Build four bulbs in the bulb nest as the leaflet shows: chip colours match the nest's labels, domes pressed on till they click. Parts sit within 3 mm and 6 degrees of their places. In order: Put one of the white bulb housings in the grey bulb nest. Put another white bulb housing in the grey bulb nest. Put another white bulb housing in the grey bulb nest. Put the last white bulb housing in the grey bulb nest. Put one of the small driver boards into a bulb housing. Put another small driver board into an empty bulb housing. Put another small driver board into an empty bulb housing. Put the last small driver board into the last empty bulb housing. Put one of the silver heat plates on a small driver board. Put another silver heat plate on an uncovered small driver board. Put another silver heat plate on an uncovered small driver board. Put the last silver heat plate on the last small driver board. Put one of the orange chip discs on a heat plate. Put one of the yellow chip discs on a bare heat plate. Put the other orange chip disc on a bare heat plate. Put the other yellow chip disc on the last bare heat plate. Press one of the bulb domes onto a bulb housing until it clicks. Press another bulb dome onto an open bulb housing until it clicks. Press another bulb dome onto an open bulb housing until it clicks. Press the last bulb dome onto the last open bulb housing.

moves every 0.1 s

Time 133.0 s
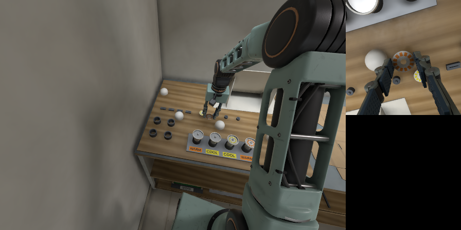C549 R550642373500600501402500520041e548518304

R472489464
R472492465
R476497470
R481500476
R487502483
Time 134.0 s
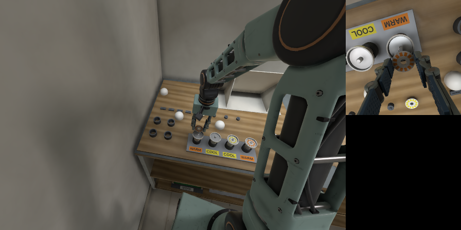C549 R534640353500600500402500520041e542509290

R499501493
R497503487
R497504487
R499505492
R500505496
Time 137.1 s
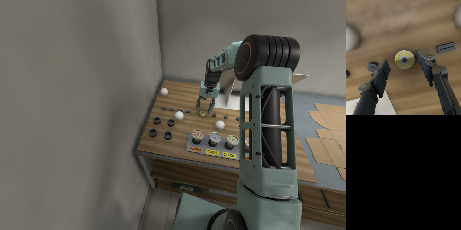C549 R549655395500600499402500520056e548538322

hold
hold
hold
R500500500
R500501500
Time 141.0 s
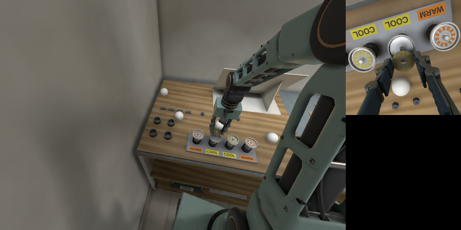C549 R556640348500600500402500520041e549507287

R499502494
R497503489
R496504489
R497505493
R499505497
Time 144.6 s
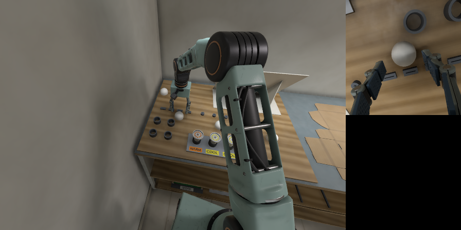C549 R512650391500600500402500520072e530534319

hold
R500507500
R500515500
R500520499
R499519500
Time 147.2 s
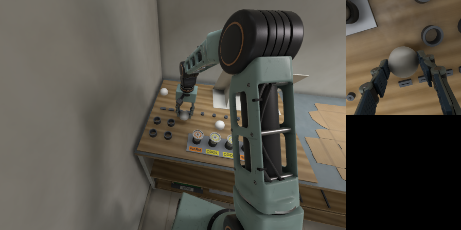C549 R519645377500600501402499520053e534524311

R524475458
R524480457
R524485457
R521491462
R517497469
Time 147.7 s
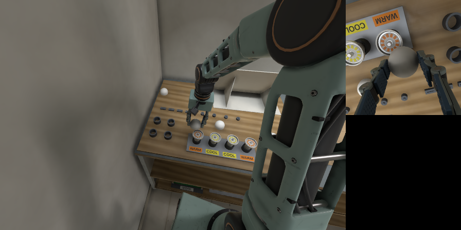C549 R530637357500600501402499520053e540509291

R513501479
R508503486
R504503493
hold
hold
hold
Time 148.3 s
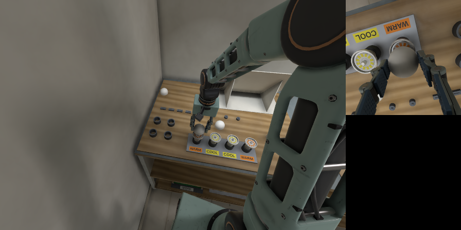C549 R534638350500600500402500520053e541507287

R499502497
R499505494
R499508494
R500509496
R500507498
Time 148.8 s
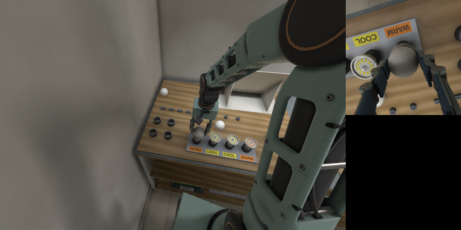C549 R534641348500600500402500520053e541507288

R500504500
R500502500
hold
R500501500
R500501500
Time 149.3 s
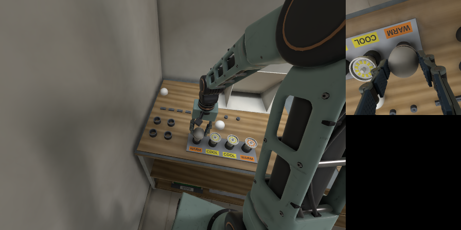C549 R534642348500600500402500520053e541508289

R500502500
R500503500
R500505500
R500506500
R500509500
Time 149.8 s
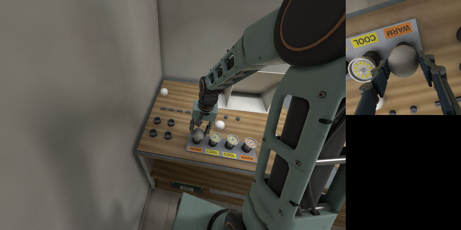C549 R533643348500600500402500520053e541508290

R500510500
R500510499
hold
hold
R500504499
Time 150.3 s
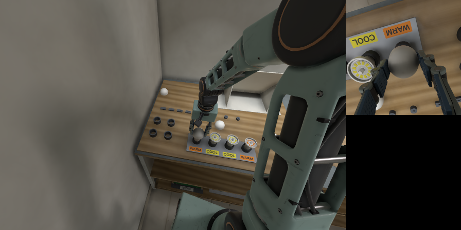C549 R533644349500600501402500520053e541508291

R500501499500500500512
R500500499
hold
hold
R500499500
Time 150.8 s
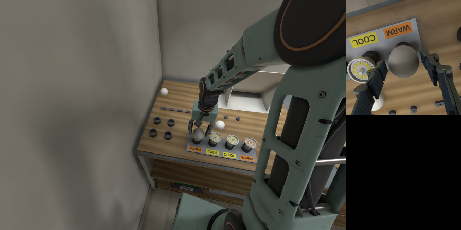C549 R533644348500600501402500520066e541508289

R500494500
R500488501500499500500
R501484509501497500500
R501483520503495501506
R500489535506491502500
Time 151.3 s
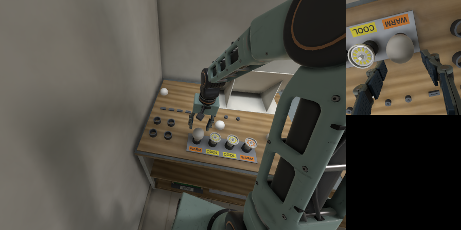C549 R534636354499600504401498514071e542507287

R498496548508487503500
R495501555509486504500
R492504555510486504500
R488505554510486503500
R485505553510486503500
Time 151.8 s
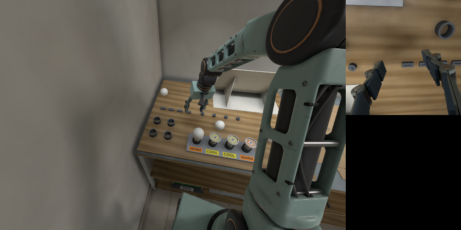C549 R530637380491598517401493489072e546515300

R481506553511486504500
R479506551511486504500
R476506550511486503500
R473507549511486503500
R470508548510486504500
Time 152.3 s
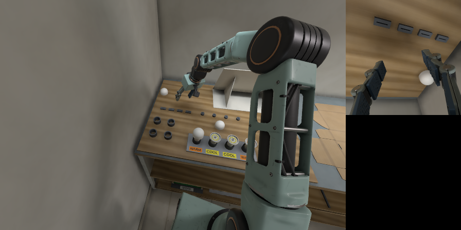C549 R517641411477592531409492459072e551529315

R469508546510486504500
R467508544511486504500
R464508543511486504500
R464508541510486504500
R464508539510487504500
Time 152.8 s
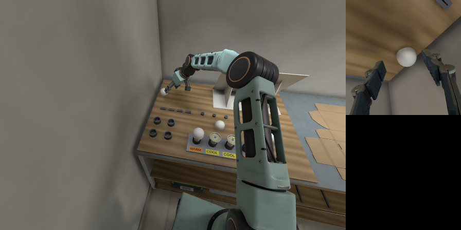C549 R499645435462584538424495435072e550551329

R468508534509489503500
R475507527508491502500
R483505519506493502500
R490504513504496502500
R494502507
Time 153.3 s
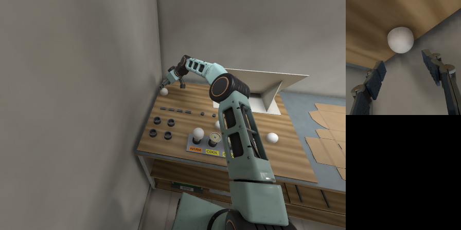C549 R489649446454579540434500425072e544571336

hold
R500500500
hold
hold
hold
R499508499
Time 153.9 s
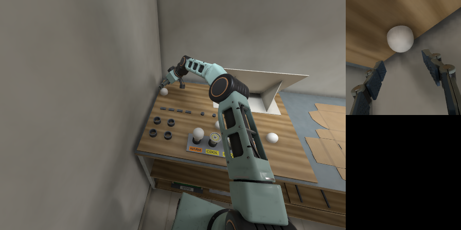C549 R489649446454579541434500425072e544571336

R499517498
R499522499
R500520500
R500517500
R500513500
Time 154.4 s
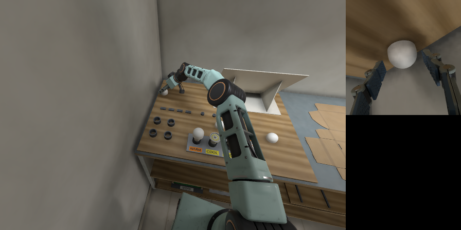C549 R488659446454579541434500425072e544577337

R500509500
R500504500
R500502500
hold
R500500500500500500471
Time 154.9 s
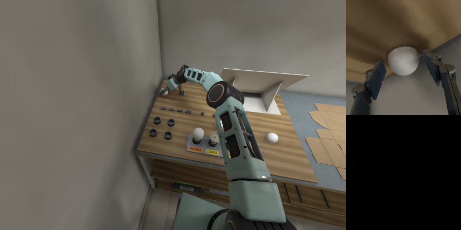C549 R488661446454579541434500425072e543579337

hold
hold
hold
hold
hold
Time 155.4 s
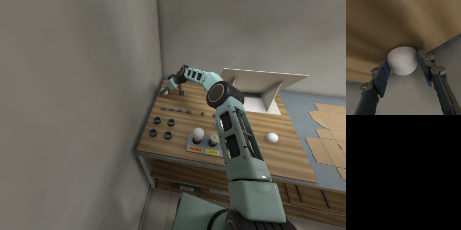C549 R488661446454579541434500425053e544579337

hold
hold
R501495500
R502489498
R509483491
R516482483
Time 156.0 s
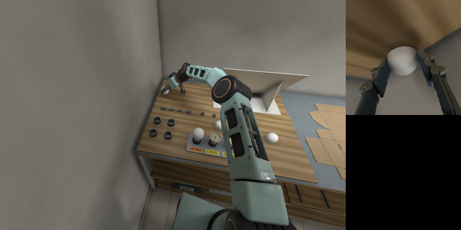C549 R491656443454578542433500425053e547573336

R524480474
R528479468
R530479464
R530481463
R531483462
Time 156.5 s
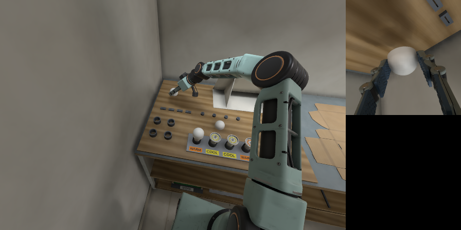C549 R507645425454578542433501426053e565550325

R530484461
R529485461499499500500
R529486460
R528486459
R528486459
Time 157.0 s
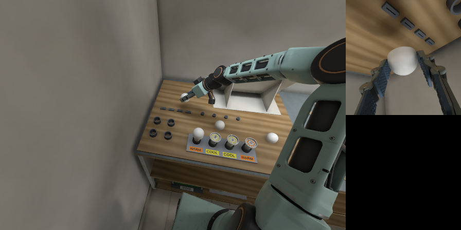C549 R523637402454578542433501426053e581534308

R527488459
R527489458
R527490457
R526491457
R525492457
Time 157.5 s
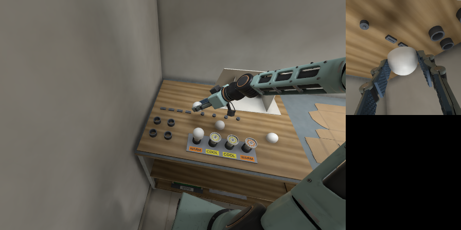C549 R537632381454579542433501426053e593525286

R525493456
R524496455
R524498455
R523501455
R521505457
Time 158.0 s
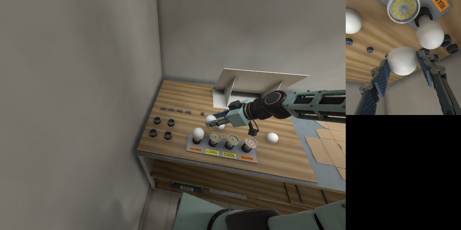C549 R550631356454579541433500425053e601521261

R516509464500499500500
R512512473
R508513484
R504511492
R501506497
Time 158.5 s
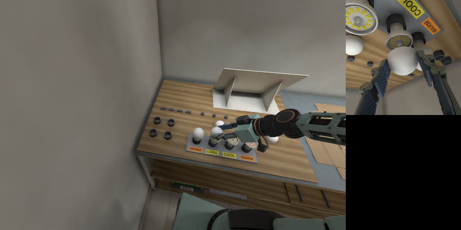C549 R556637342454578541434500425053e605524250

hold
hold
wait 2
R501500501
hold
hold
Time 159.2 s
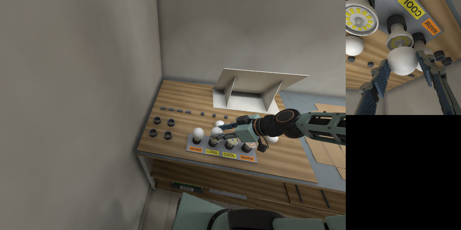C549 R556637342454579541434500425053e606524250

hold
R501503499
R502506499
R501510499
R500512500
R500509500
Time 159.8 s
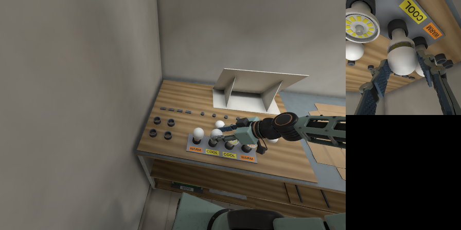C549 R556641342454579541434500425053e608527252

hold
R500501500
R500502500
hold
R500501500
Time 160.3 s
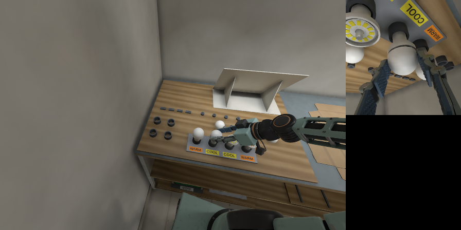C549 R556643342454579541434500425053e608527253

R500501500
R500502500
R499504500
R499506501
R500507501
